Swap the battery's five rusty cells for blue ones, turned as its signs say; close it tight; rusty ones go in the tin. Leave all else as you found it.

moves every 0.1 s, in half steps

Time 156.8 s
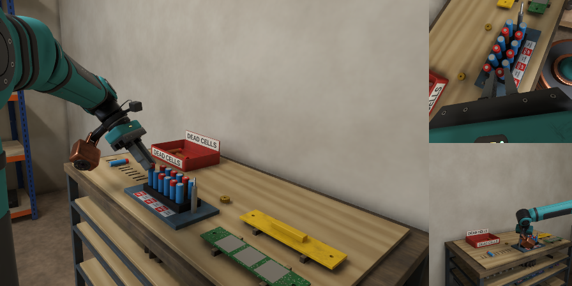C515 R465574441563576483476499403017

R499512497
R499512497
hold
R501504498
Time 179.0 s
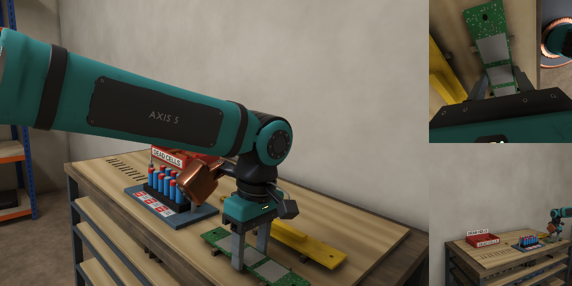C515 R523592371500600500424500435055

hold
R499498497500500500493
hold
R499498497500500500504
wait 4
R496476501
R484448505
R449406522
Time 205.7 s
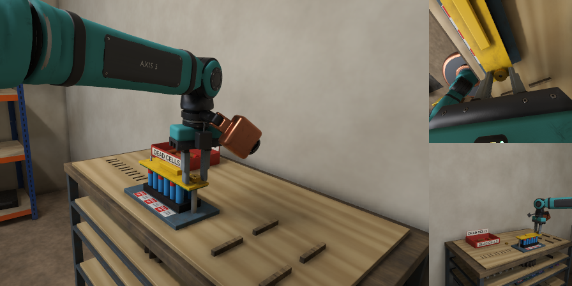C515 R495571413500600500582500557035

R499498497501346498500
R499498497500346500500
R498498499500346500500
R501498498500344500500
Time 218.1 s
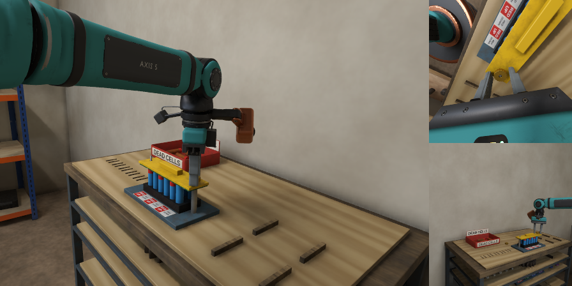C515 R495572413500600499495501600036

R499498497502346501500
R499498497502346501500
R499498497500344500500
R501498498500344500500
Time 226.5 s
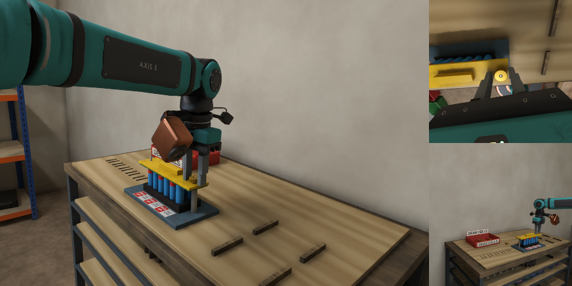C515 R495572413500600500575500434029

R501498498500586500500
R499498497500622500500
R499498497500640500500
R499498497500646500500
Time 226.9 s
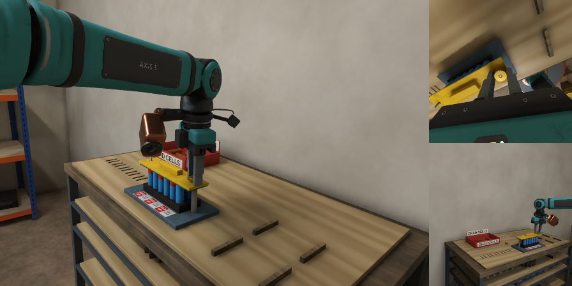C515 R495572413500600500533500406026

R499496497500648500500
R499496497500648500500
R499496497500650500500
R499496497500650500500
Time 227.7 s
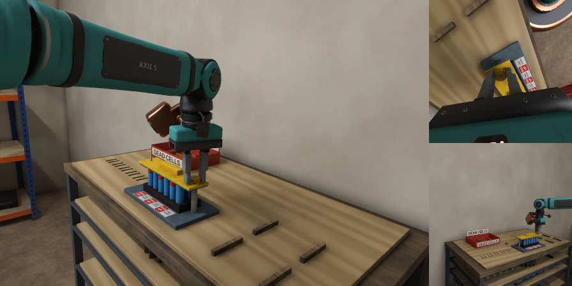C515 R495572413501600500406500467026

R499496497502648501500
R499496497502650501500
R499496497502650501500
R499496497502650501500
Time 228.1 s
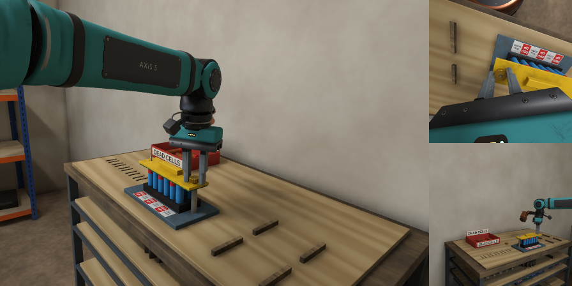C515 R495572413500600500410500544026

R499496497500650500500
R499496497500650500500
R499496497500650500500
R499496497500648500500
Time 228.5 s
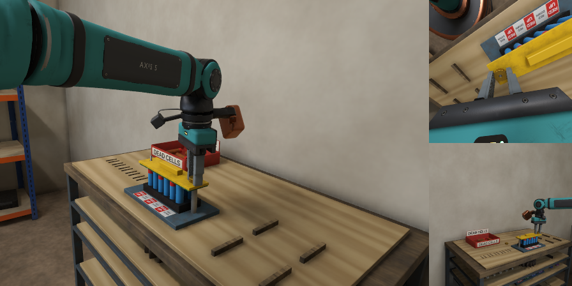C515 R495572413500600500468500595026

R499496497500648500500
R498496499500648500500
R498496499500650500500
R498496499500650500500
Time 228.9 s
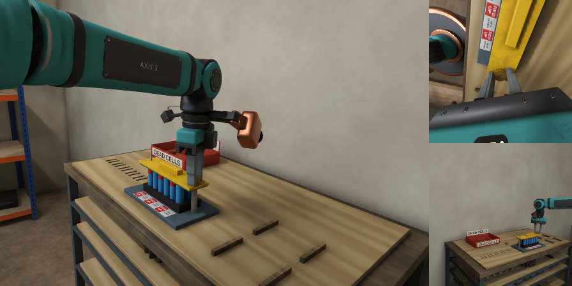C515 R495572413500600500544500590026

R498496499500650500500
R498496499500650500500
R499496497500644500500
R499496497500620500500
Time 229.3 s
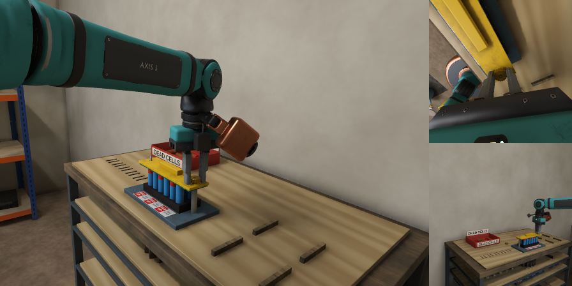C515 R495572413500600500594500533026

R499496497500592500500
R499498497500466500500
hold
hold
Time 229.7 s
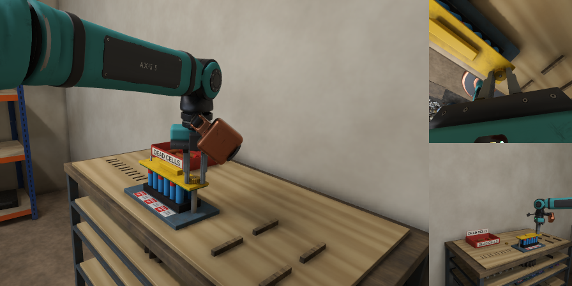C515 R495572413500600500599500514025

hold
hold
R498498499500510500500
R498498499500530500500
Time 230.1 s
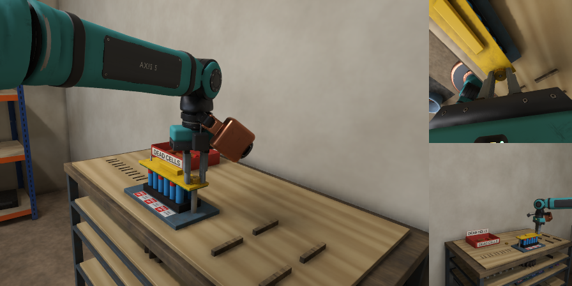C515 R495572413500600500595500530025

R498498499500540500500
R499498497500540500500
hold
hold
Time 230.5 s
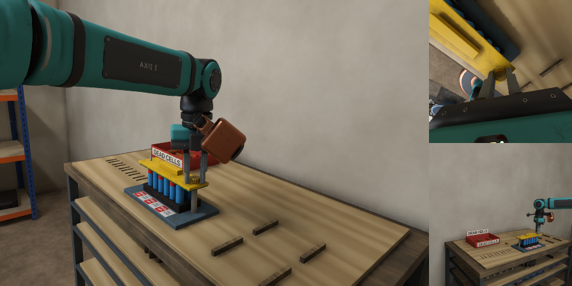C515 R495572413500600500599500511024

R499498497500508500500
hold
hold
hold
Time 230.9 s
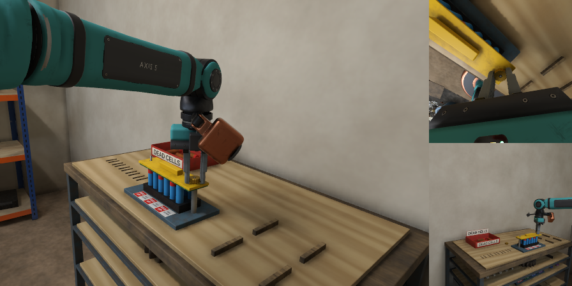C515 R495572413500600500600500509024

R499498497500522500500
R499498497500542500500
R499498497500556500500
R499498497500554500500
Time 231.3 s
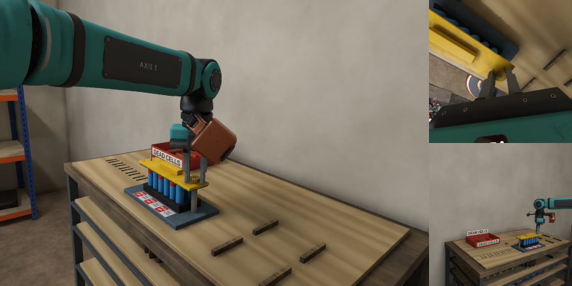C515 R495572413500600500600500493024

R499498497500540500500
hold
hold
hold
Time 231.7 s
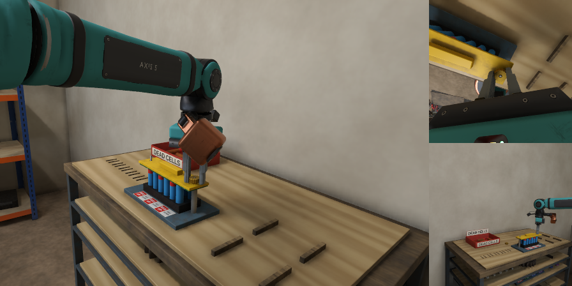C515 R495572413500600500597500478024

hold
hold
R499498497500502500513
hold
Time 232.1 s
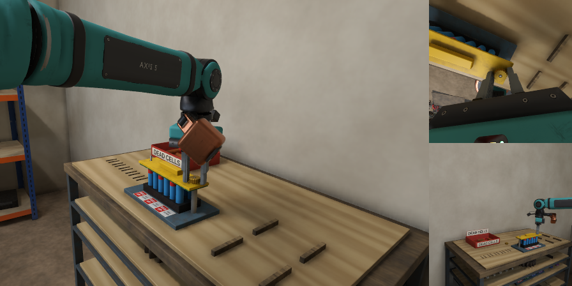C515 R495572413500600500597500477037

hold
hold
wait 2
R498476499
R497452501500498500500
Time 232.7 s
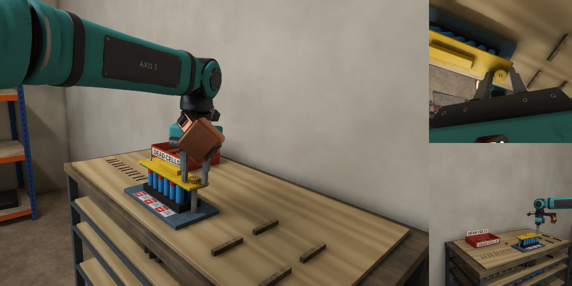C515 R495571413500600500597500476037

R496424513500490500500
R492412531500476500500
R485426571500448500500
R475452607500420500500
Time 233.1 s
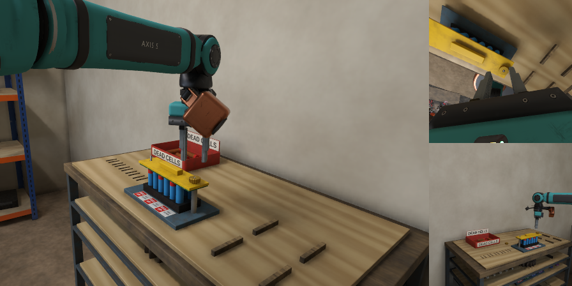C515 R494559419500600500600500491037

R467480641500398500500
R461502660502384501500
R459538667502378501500
R458574671502374501500
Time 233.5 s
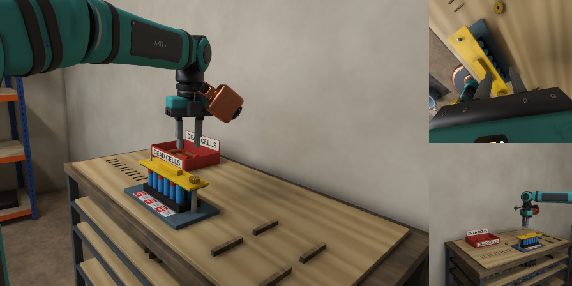C515 R489560443500600499587500549037

R458614671502376501500
R460638663502380501500
R466630638502398501500
R471608606502420501500
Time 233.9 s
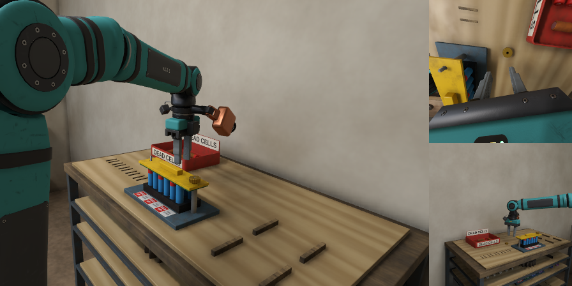C515 R483579467500600499544501590037

R482568566502450501500
hold
R496514511
hold
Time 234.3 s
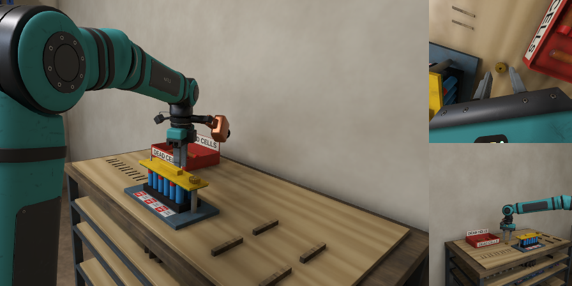C515 R481586473500600499529501596037

hold
hold
R498512499
R498526499
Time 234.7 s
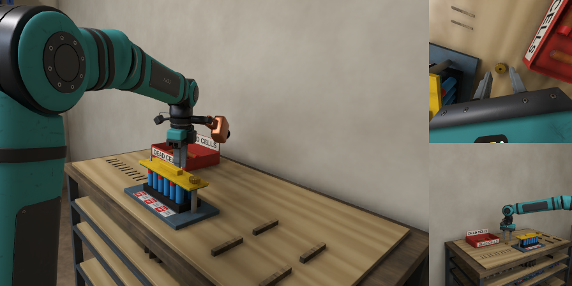C515 R481587473500600500529500596037

R498540499
R498542499
R499532497
hold
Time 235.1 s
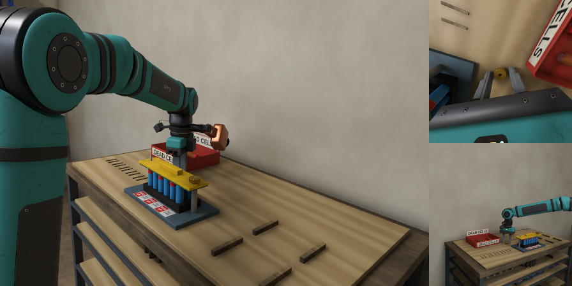C515 R481593473500600500529500596037

hold
hold
R498500499500500500477
hold
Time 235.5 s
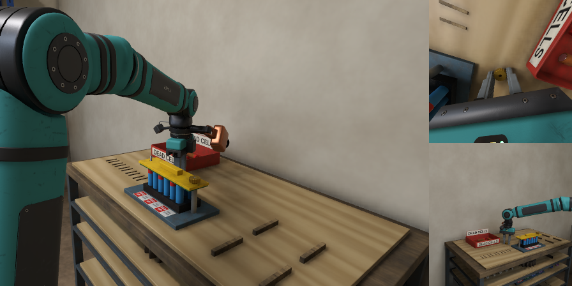C515 R481593473500600500529500596024

R498498499
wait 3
R499484497
R499466497502496501500
R497438495502482501500
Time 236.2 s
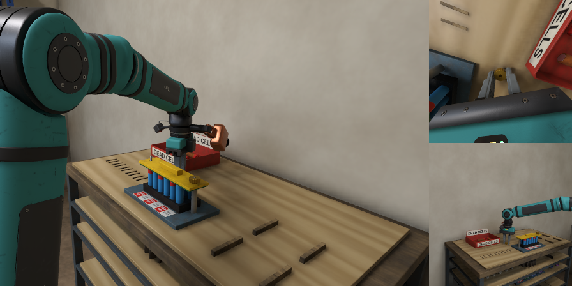C515 R481592473500600500529500596024

R494414492500464500500
R491396487500432500500
R487386481500404500500
R484384476500382500500
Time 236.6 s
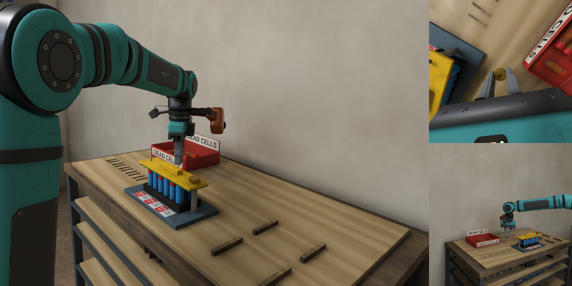C515 R480578472500600500501500600024

R480390475502372501500
R480408475502366501500
R481432473502364501500
R481458473500362500500
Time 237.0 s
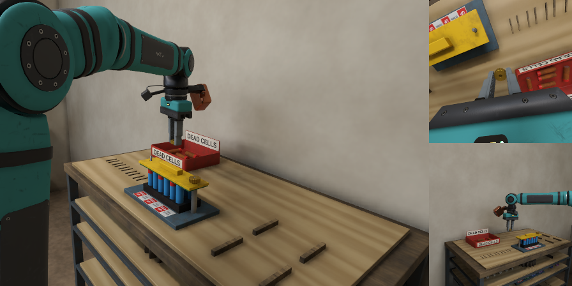C515 R477564468500600500437500578024

R481478473500362500500
R480490475500362500500
R480494475500362500500
R480496475500362500500
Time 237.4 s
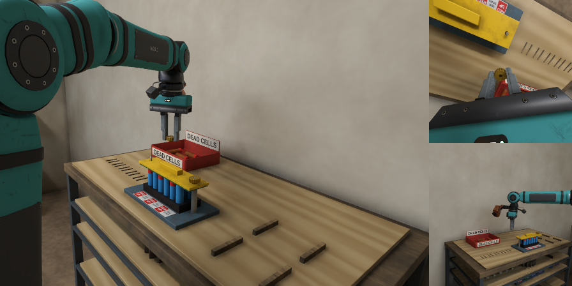C515 R474561465500600500401500516024

R480498475500362500500
R481498473500362500500
R481498473500362500500
R481496473499362502500
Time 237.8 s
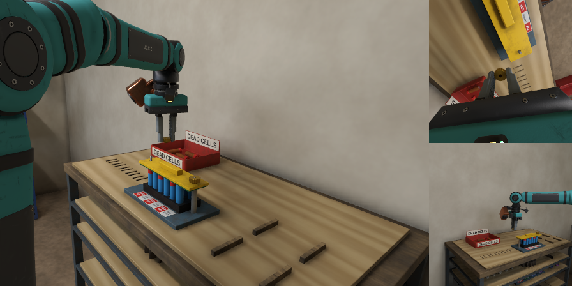C515 R471561461500600500416501446024

R480496475499362502500
R480498475500362500500
R480498475500362500500
R481498473500362500500
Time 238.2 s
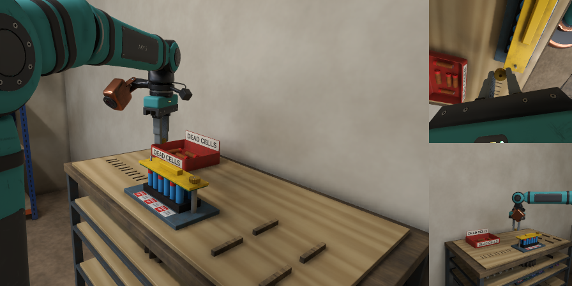C515 R469561458500600501473501404024

R482498476500362500500
R482498476498362499500
R480498475500362500500
R481496473501364498500
